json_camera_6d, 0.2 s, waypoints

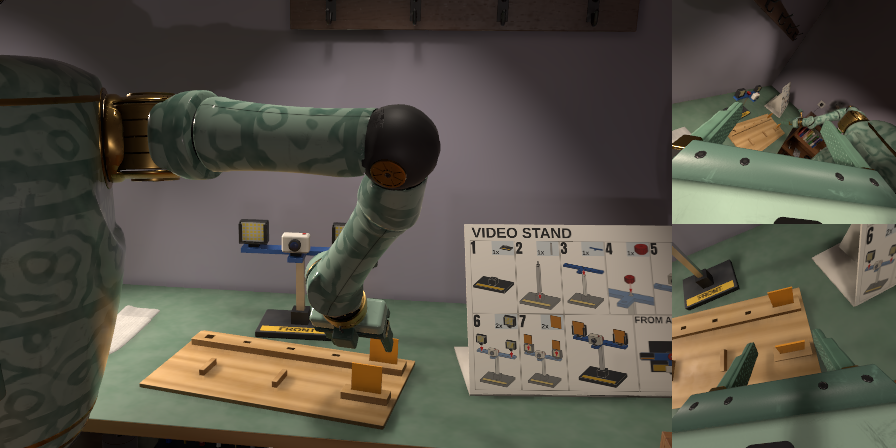R 43 190 1206, 22 52 83, 95 8 -30, 78. L -607 -195 1201, 97 4 22, 23 -13 -97, 110. Camera 626, 1 -96 -27
{"right": {"position": [0.043, 0.190, 1.206], "rotation": [0.218, -0.853, 0.474, 0.951, 0.076, -0.301], "gripper": 0.078}, "left": {"position": [-0.607, -0.195, 1.201], "rotation": [0.013, -0.991, 0.135, 0.226, -0.129, -0.965], "gripper": 0.110}}

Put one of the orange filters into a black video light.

{"right": {"position": [0.043, 0.197, 1.198], "rotation": [0.225, -0.851, 0.474, 0.949, 0.080, -0.306], "gripper": 0.078}, "left": {"position": [-0.607, -0.195, 1.202], "rotation": [0.012, -0.991, 0.136, 0.227, -0.129, -0.965], "gripper": 0.110}}
